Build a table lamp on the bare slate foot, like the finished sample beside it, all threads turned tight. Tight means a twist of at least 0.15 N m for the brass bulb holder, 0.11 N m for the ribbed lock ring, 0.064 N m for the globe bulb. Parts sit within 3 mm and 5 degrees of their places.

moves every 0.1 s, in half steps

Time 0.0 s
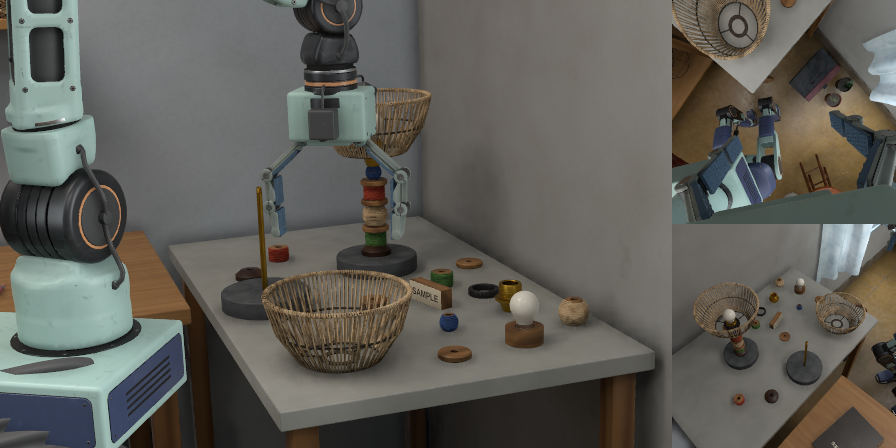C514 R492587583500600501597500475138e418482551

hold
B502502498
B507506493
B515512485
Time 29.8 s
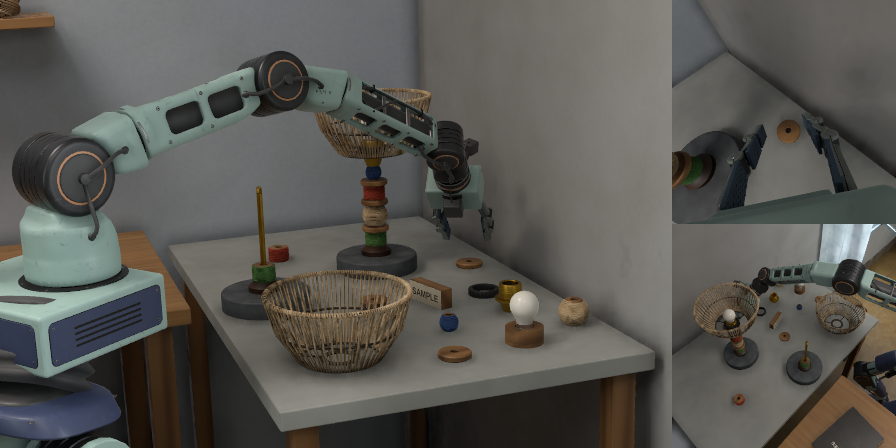C514 R550633766518569570597500474066e468551675

R504534511
R505550516
R505552516
R503544512
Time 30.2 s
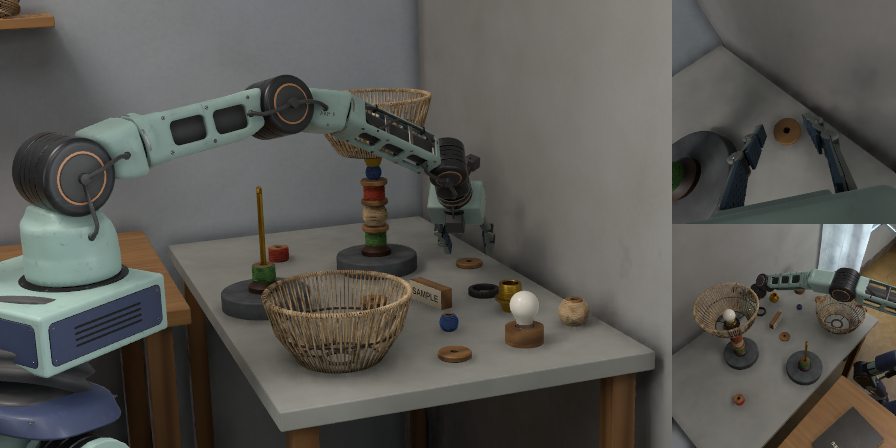C514 R551642769518570569597500475066e470562676

R503530510
R501514506
hold
hold
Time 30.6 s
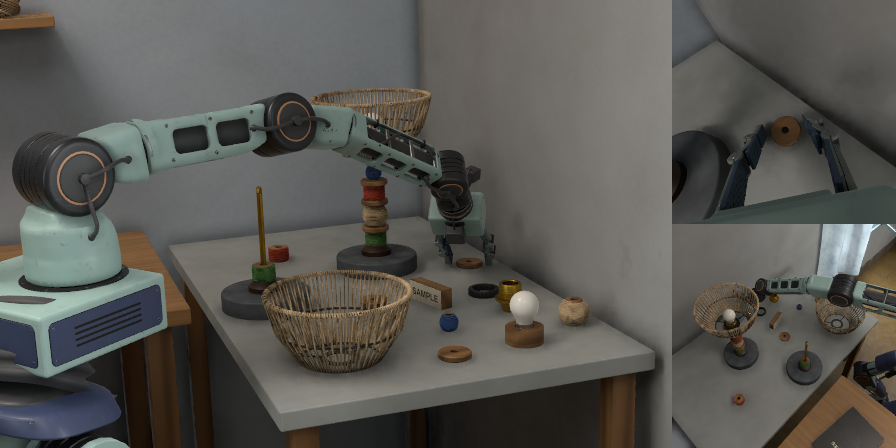C514 R552646770518569570597500474066e470567676

R500500500500500500478
hold
hold
hold
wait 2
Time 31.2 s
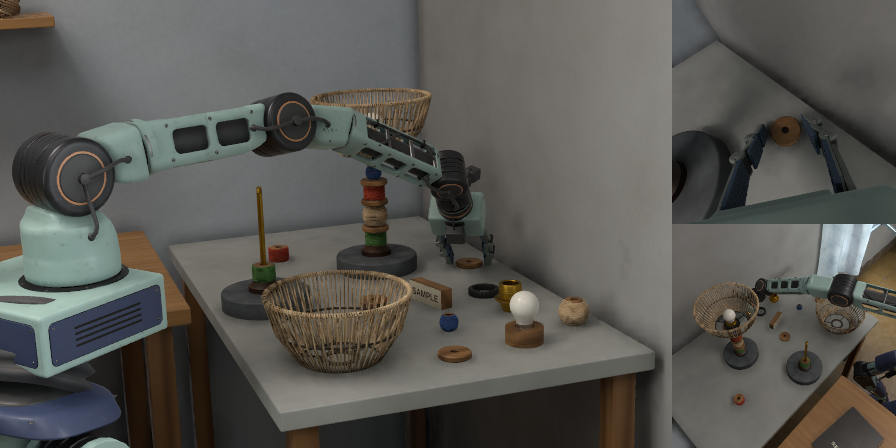C514 R552646770518569570597500474057e470567676

hold
hold
hold
hold
R500500500500500500490
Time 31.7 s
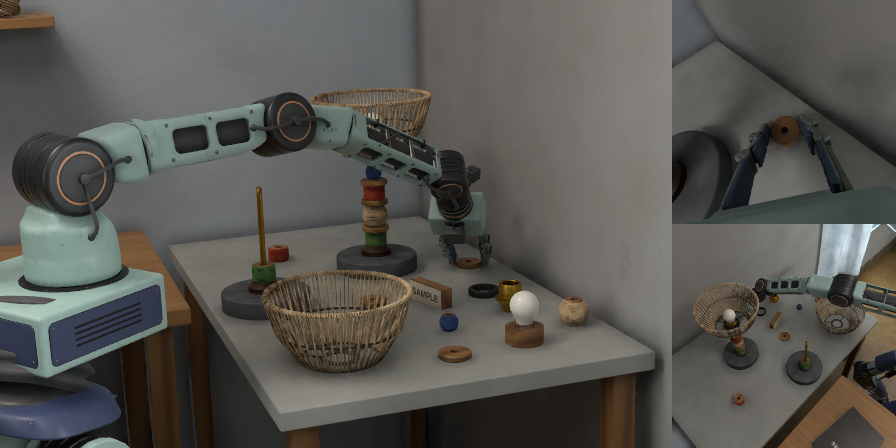C514 R552646770518569570597500474051e470567676

hold
hold
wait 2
R491490486
R479478467
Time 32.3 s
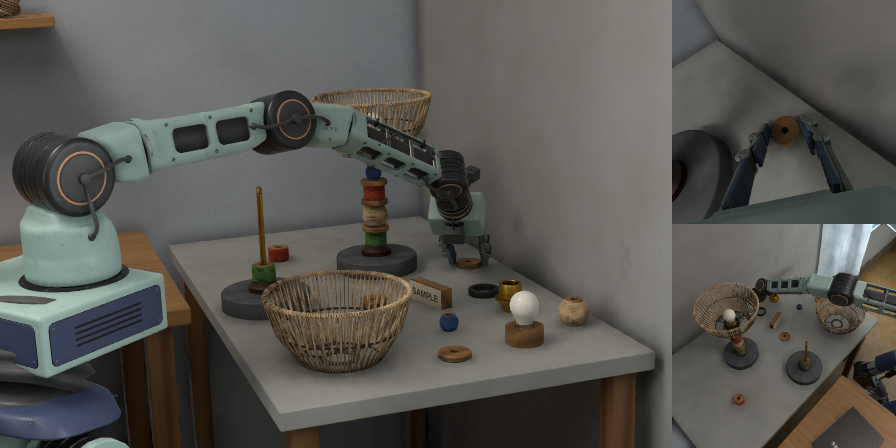C514 R551646769518569570597500474051e470564676

R462462447499496502500e490390483
R448456432499492502500e487382471
R440448426499486502500
R435444427498480503500
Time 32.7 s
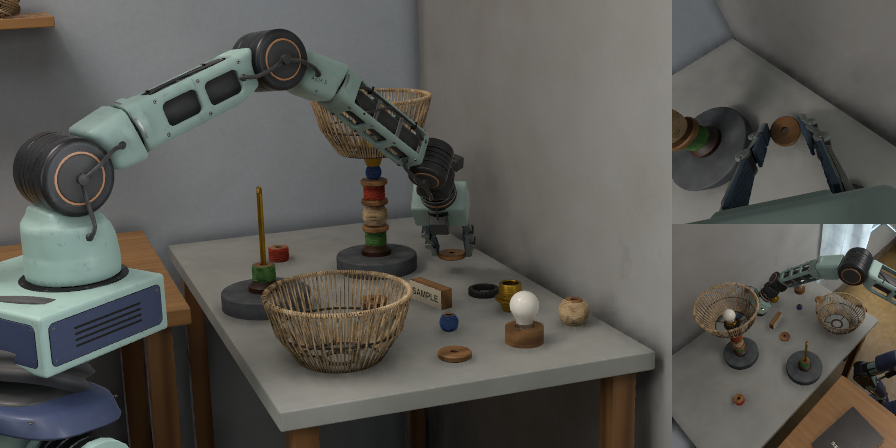C514 R541636756516569571598499479051e468539669

R431438435498478503500
R428438442499478502500
R428436449499480502500
R424432454499480502500
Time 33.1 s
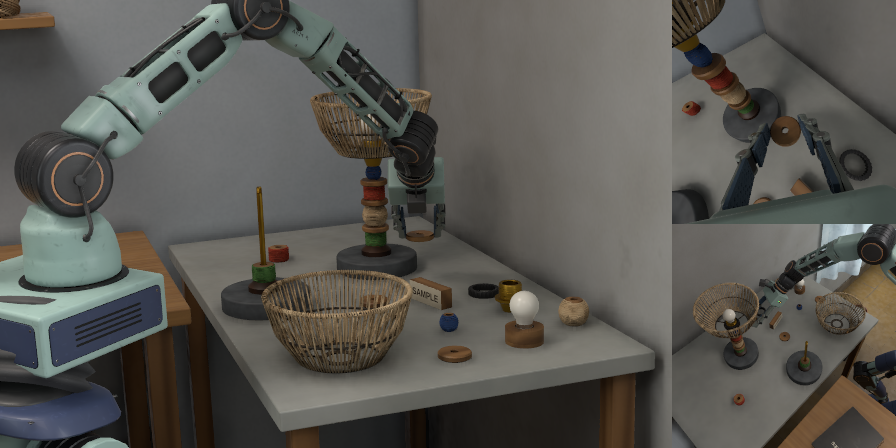C514 R525623743505569572600499494051e462520659

R423430463500478503500
R421428469500478503500
R419430472499478502500
R416434473499478502500
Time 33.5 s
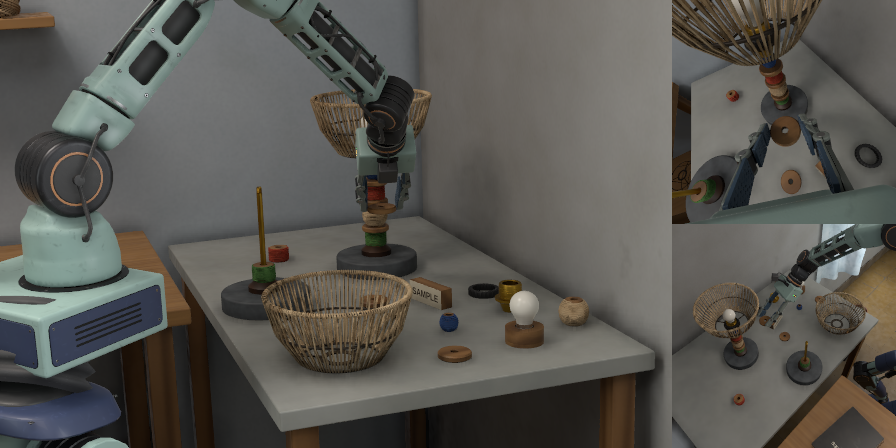C514 R510609736496569572600499507051e451505652

R414438471499480502500
R411442469500480503500
R408446470500478503500e442458474
R407450468499478502500
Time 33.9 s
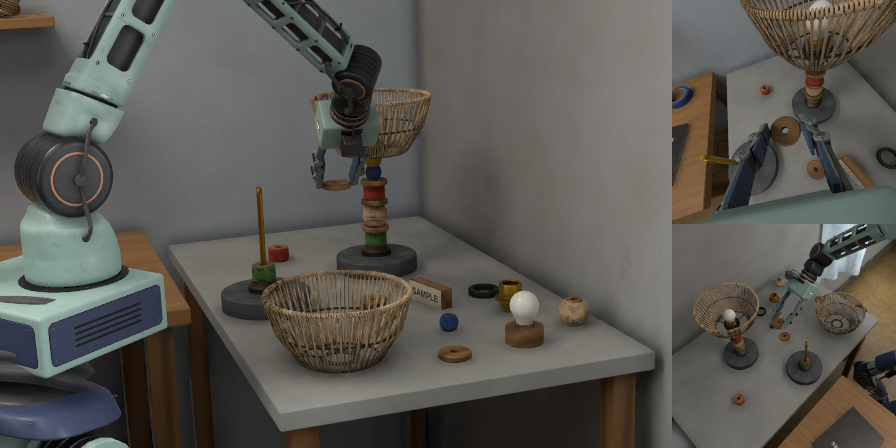C514 R488595728484569570597499523051e439494645

R402456468499478502500
R403460466499480502500
R409466468499480502500
R420472473499482502500
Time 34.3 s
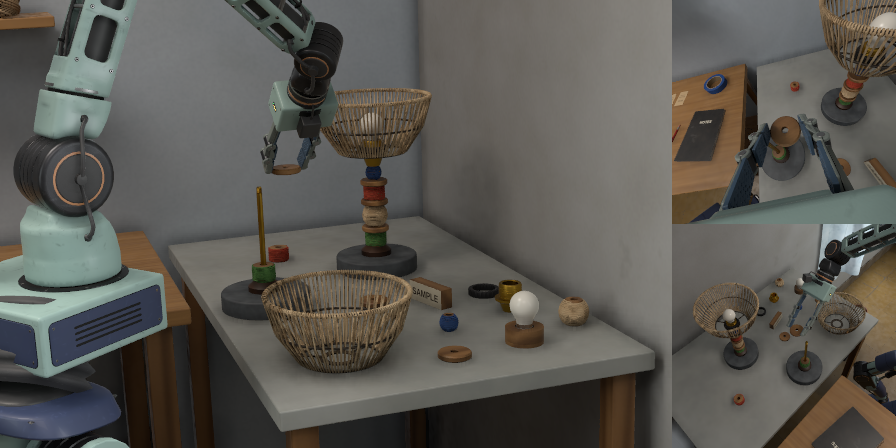C514 R469587722475569567593499536051e425487637

R441480479499488504500
R462486487
R482492494
hold
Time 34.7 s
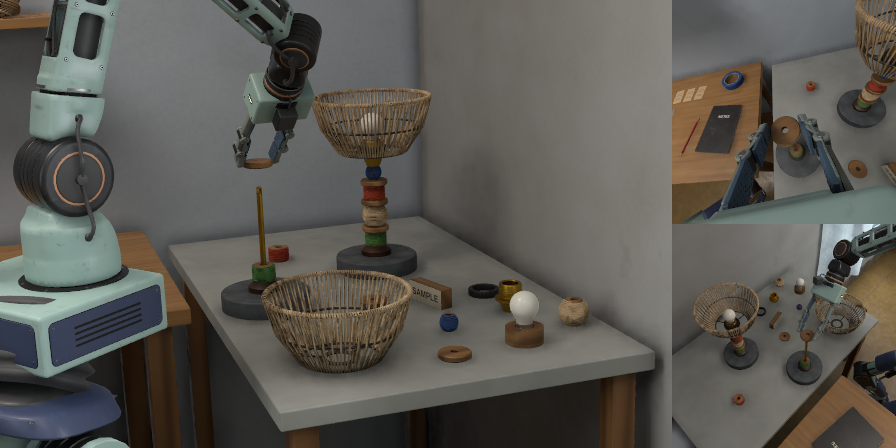C514 R458583718470569565591500542051e419485633

hold
hold
hold
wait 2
R502518501
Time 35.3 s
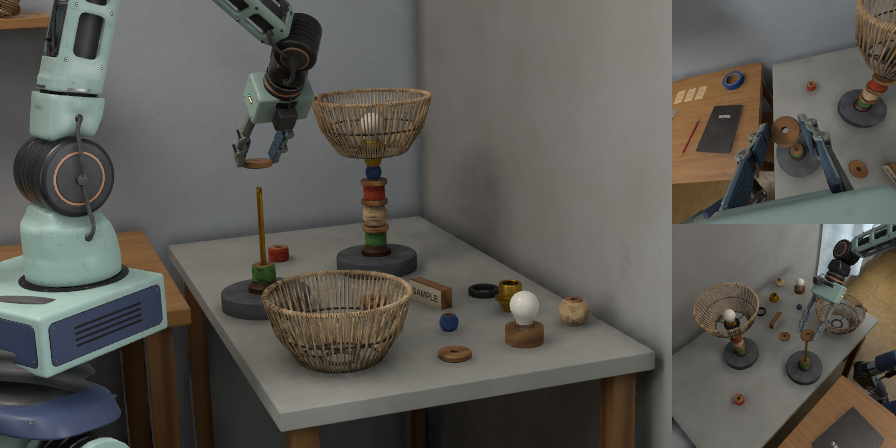C514 R458583718469569565591501542051e419485633

R502536501
R500538503
R500530500
R498522499
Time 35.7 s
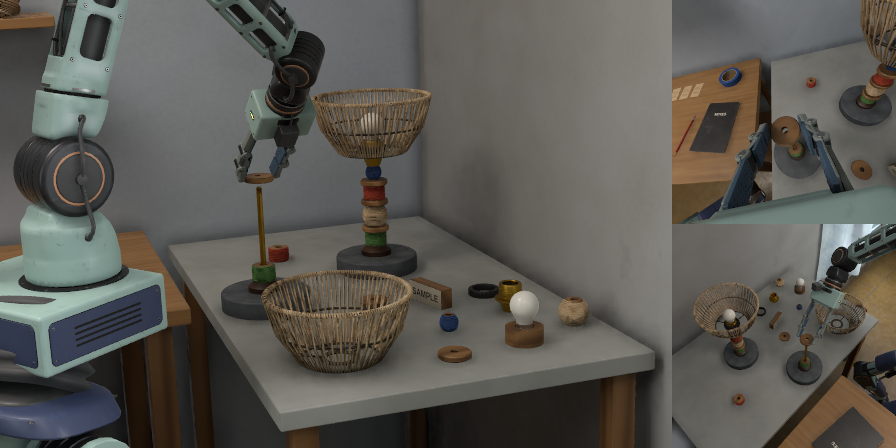C514 R458590718469569565591501542051e424486636

R498518499
R500512500
R503508500
hold
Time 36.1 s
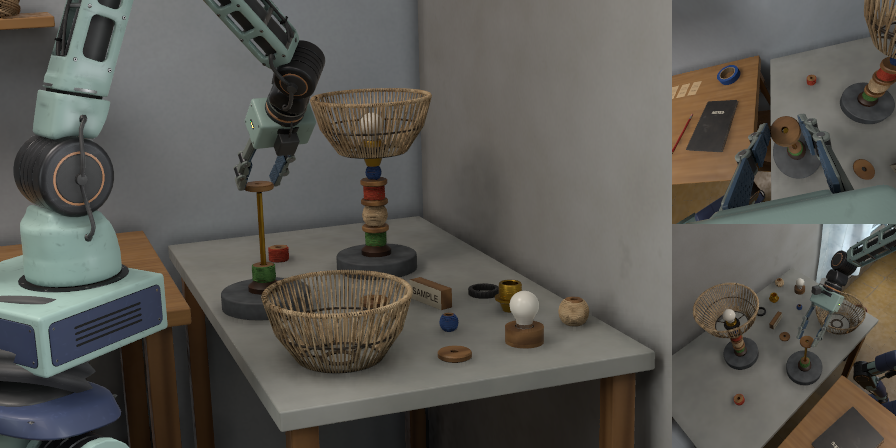C514 R458594718469569565591501542051e425487637

hold
R500500500
hold
R500504500
R500518500
R498536499
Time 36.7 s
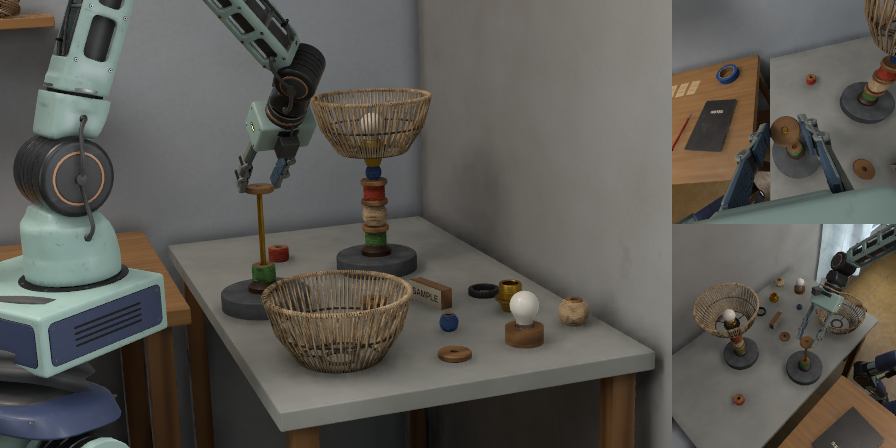C514 R458595718469569565591501542051e426487637

R498560499
R500580497498500499500
R500590497
R498588499
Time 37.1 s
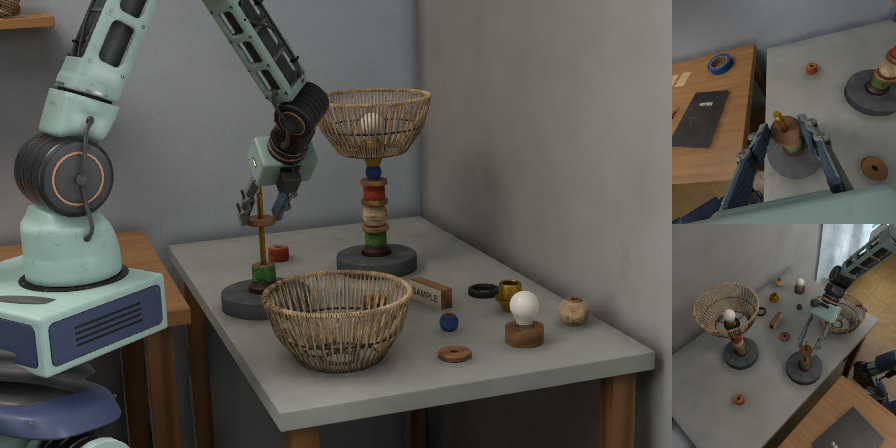C514 R458611718469569565591500542051e436493644

R498578499
R498566499
R498548496
R498530499
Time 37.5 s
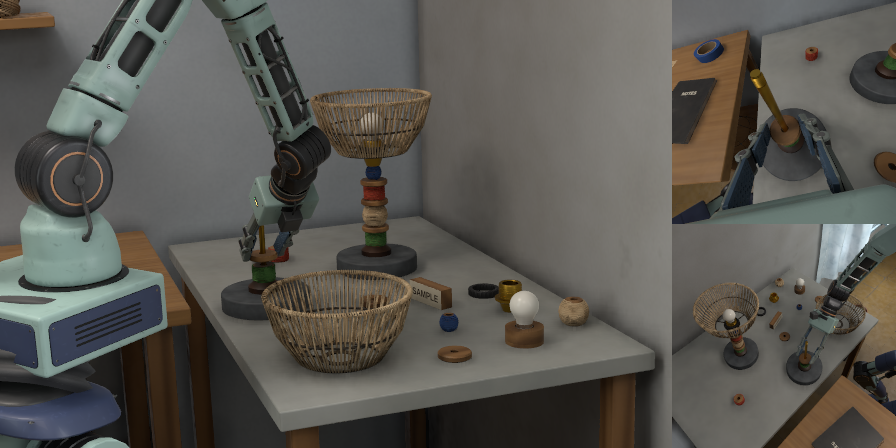C514 R458626718470569566591500542051e446500649

R498514499
hold
hold
R498500499500498500514
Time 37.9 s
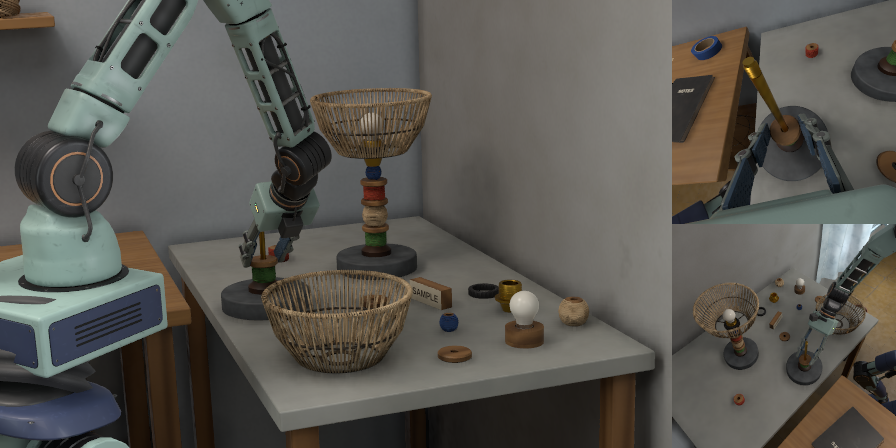C514 R458628718470569565591500542051e447501649

hold
R498500499
hold
R501498498
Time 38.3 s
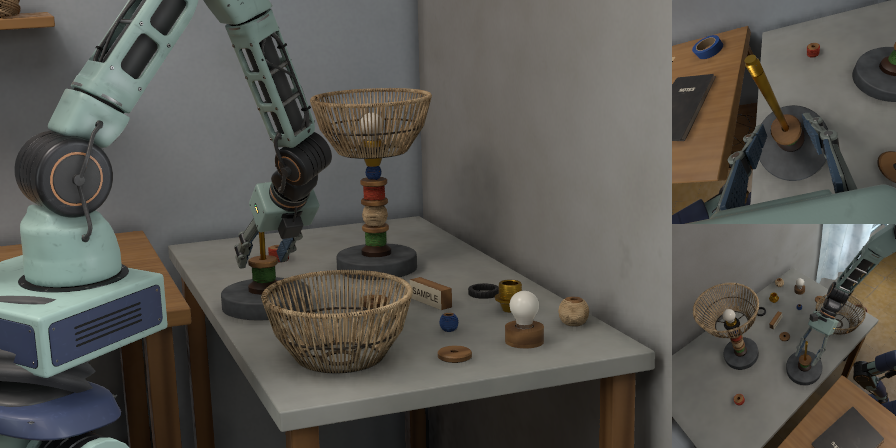C514 R458628718469569565590500543065e447501649

R508488489
R519478477500502500500
R545478469497508500500
R569486467496514499500
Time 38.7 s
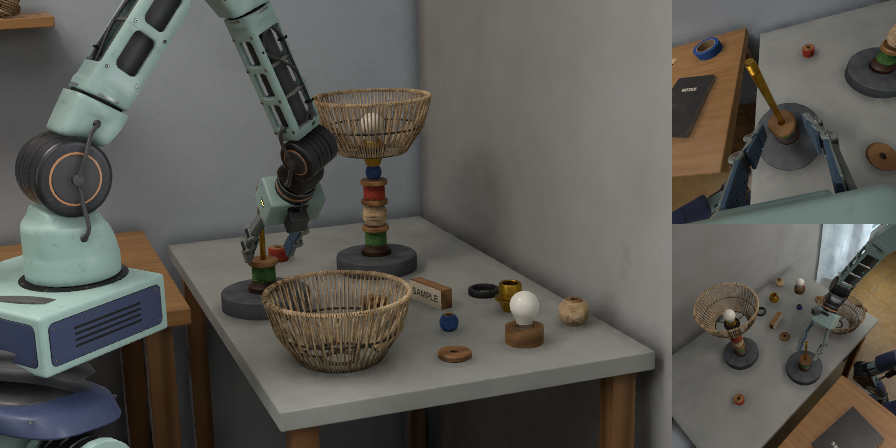C514 R463624714471570565592500540065e446499646

R587494467494518498500
R598500468494522498500
R603504469494522498500
R605508468492522497500e522516504
